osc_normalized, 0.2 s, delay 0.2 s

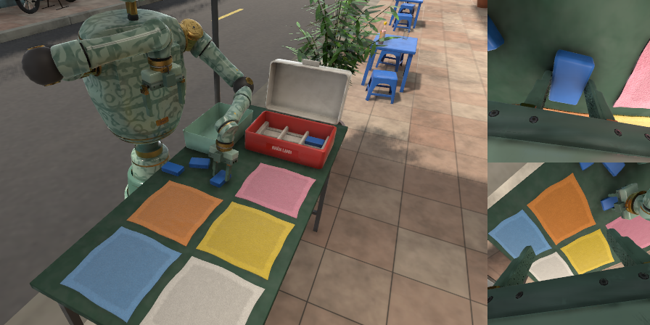R 391 -127 392, 0 0 -100, 0 100 0, 110. L 422 68 26, 5 -20 -98, 98 19 1, 50. Base. Camera 1200 -644 854, -55 60 -59, 73 69 2

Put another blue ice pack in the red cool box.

[0.000, 0.000, 0.000, 0.000, 0.000, 0.000, -1.00, 0.004, 0.014, 0.178, 0.002, 0.001, 0.060, 0.21, 0.000, 0.000, 0.000]
